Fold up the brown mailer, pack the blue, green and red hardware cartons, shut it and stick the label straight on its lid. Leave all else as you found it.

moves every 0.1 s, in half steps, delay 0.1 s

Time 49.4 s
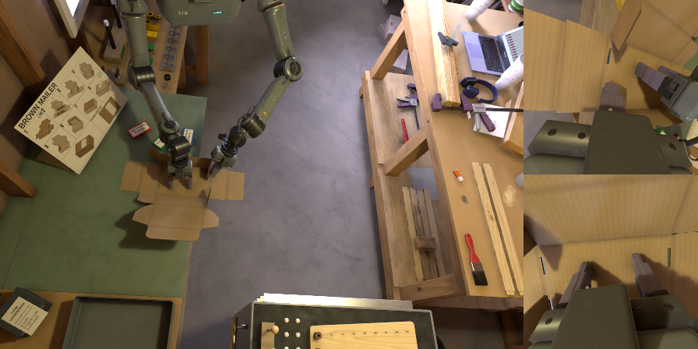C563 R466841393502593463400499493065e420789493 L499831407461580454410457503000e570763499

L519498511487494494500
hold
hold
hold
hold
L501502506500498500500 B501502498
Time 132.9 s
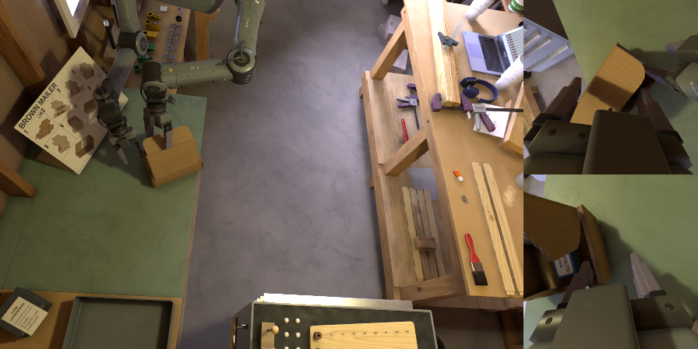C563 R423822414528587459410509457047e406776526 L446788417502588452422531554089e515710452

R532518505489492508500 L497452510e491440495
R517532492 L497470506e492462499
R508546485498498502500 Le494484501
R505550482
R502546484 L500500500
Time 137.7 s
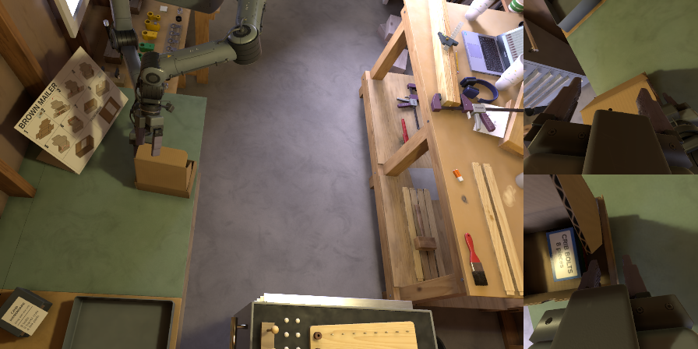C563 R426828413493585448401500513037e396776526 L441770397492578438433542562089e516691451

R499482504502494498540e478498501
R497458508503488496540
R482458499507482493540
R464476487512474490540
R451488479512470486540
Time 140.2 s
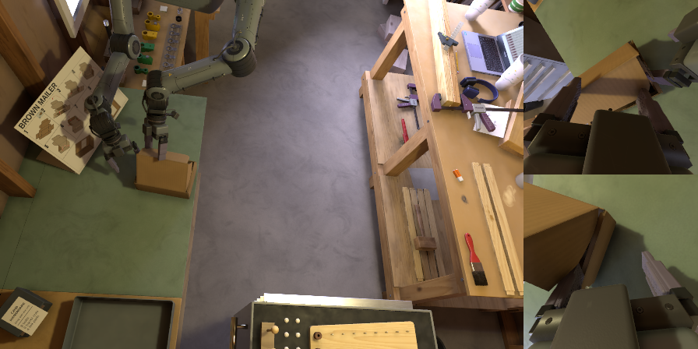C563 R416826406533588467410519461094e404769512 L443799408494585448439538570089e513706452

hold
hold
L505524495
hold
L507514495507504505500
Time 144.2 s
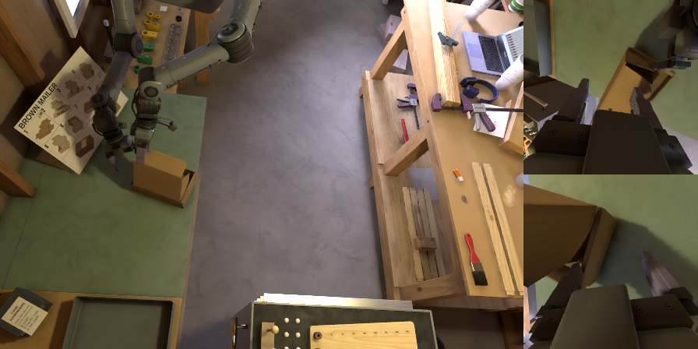C563 R416827407531588463405525479094e406771515 L436784397485588455502546589066e510692451

L508532527e508510499
L508532525e502508498
L507534521
L506538515
L505540511
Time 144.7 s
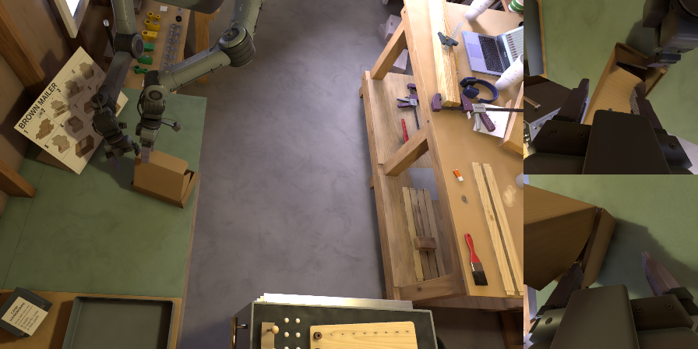C563 R416827407531588463405525479094e406771515 L438793403485588455503546589066e511696451

L502538502
L501534496
L501520496
hold
hold
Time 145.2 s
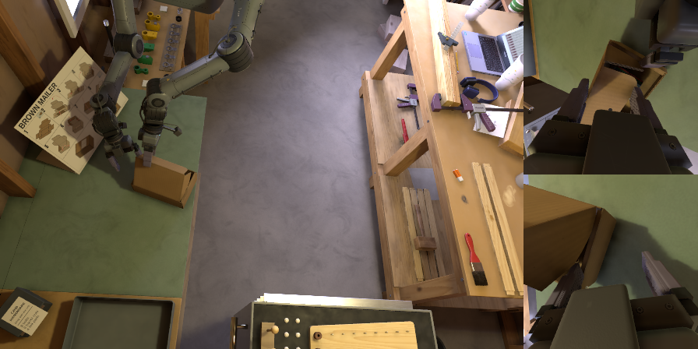C563 R416827407531588463405525479094e406771515 L438801402485588455503546589066e510701451

hold
L500502500
R497524504501506508500 L500502500500500500485
R497524510501518508500
R496524516499530508500
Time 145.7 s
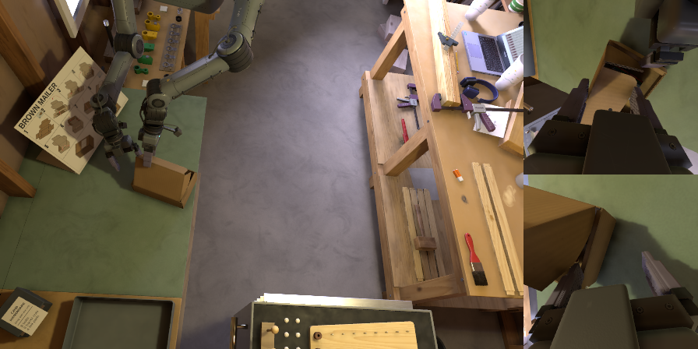C563 R416827407530588462405525484094e407772517 L438801402485588456503545589066e510701451

R497524518499538508500
R499524520501540506500
R503524523501540504500
R503522523503538505500
R503522523503534505500
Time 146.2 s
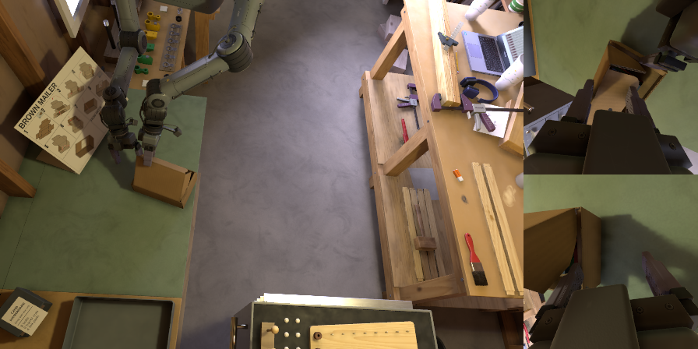C563 R414827412516587453405527518094e408777528 L438801402485588455503546589052e510701451

R501522520503528507500 L501504504
R502520514503518507500 L503514507
R503522510 L505524511
L505530511
L505530511
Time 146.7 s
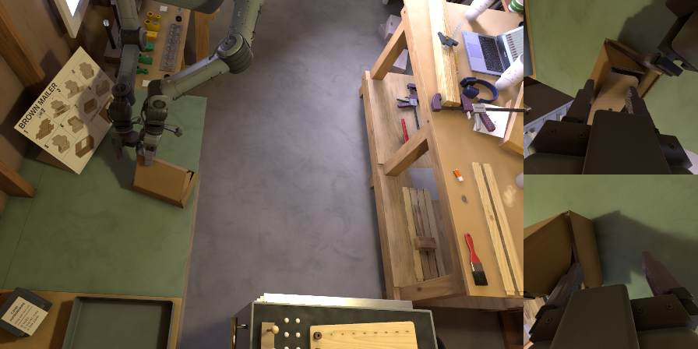C563 R414827413509586451409527531094e407778531 L438805404485588456503545589051e510703451

L506528511
L506526511
L505518507e494504501
hold
hold
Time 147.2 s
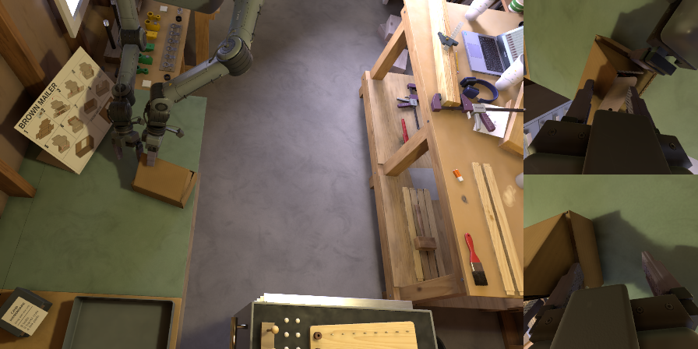C563 R414827413509586451409527531094e407778531 L439809406485588455503546589052e510705452

hold
L503520505500498500500
L505534509
L505538511500498500500
L506536513
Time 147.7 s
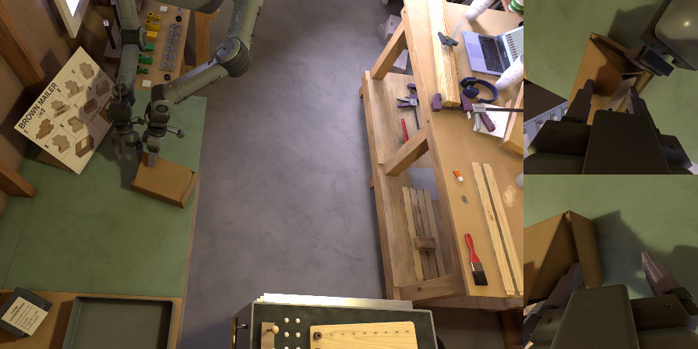C563 R414827413509586451409527531094e407778531 L439814408485588455502546589052e509708452

L509526520
L512518528
L512518530
L510526526
L506534517
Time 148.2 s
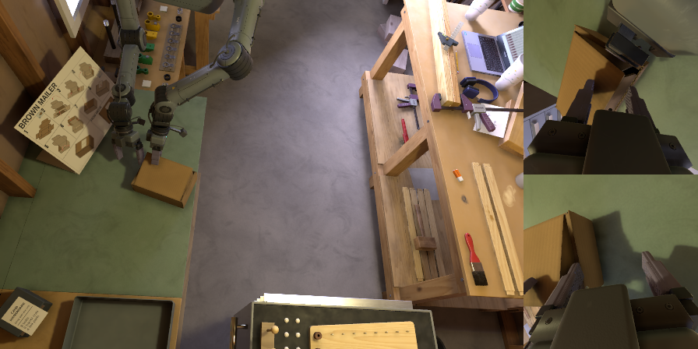C563 R414827413510586451409527531094e407778531 L441820413485588455502546589052e511712452

L505538509e489518505
L501538504
L502534500
L502522500
hold
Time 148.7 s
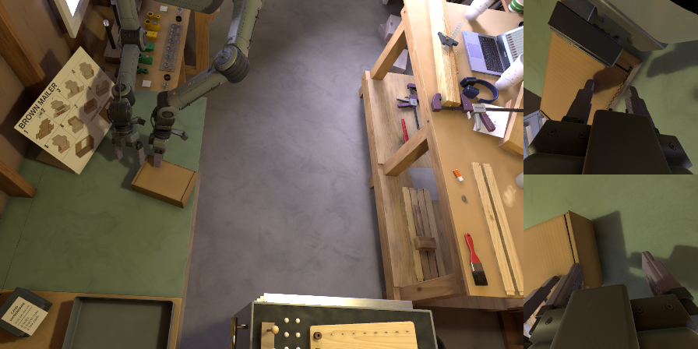C563 R414827413509586451409527531094e407778531 L441828414485588455502546589051e509717454

hold
R503494508 L502478502
R501466506505498509460 L502450502502500500460
R497428495497490522460 L500428498499498506460e528448488
R492404489489482535460 L499414492498496512460
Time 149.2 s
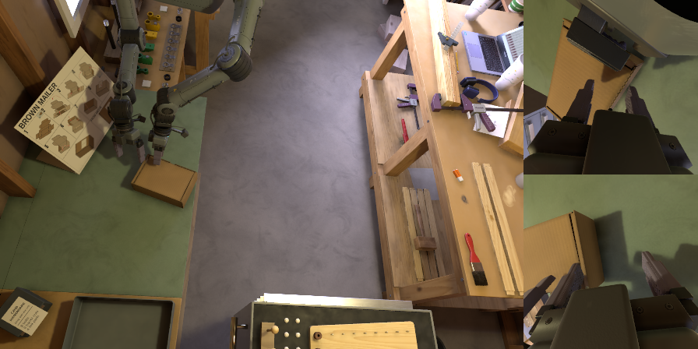C563 R414819414504587451406520528094e402778531 L442818414484588455501546589051e512710452

R490388484485478546500 L501398490499494518500
R493376479482474552460 L508384489499494520460e570434494
R492370469480470556460 L515376480497494522473e575432499
R492370460480470556472 L520378475497492524500e580440508
R491370452482472554500 L526382471499492522500e581444516
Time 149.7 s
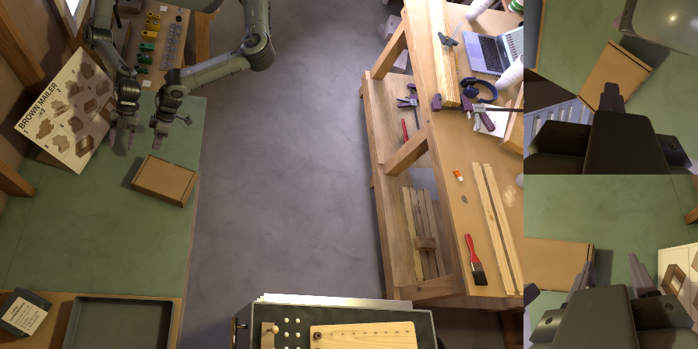C563 R412785407478572434404474504054e371765513 L445786410470582451486546587000e532693452

R492372446482472554500 L531382466497494522500e584452522
R493372438480472554500 L536384459497494522500e581460526
R491378434480474552500 L541390457499494522500e575466529
R493380426483474550500 L545392452497494522500e572472533
R493384422483474550500 L550394449497494522500e570476536
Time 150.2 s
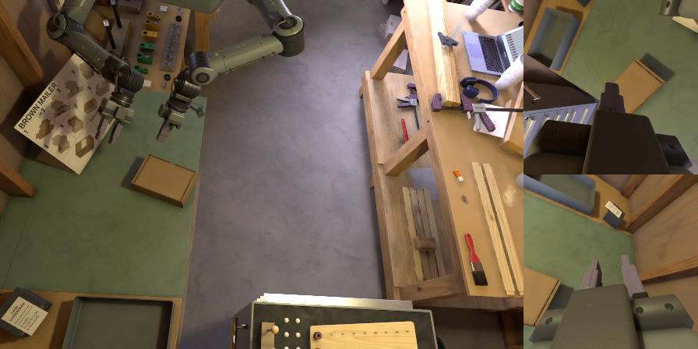C563 R409750389467544417430429490033e359739494 L455754399457573447471544585000e554682459

R493386420483474550500 L554398447497494520500e562482535
R492390416483474548500 L554404445497494520500e554486534
R495394410483474548500 L552414447499494520500e542490528
R497400411483474546500 L552424451498496516500e533494523
R496410415484476540500 L545436456498496512500e525492520
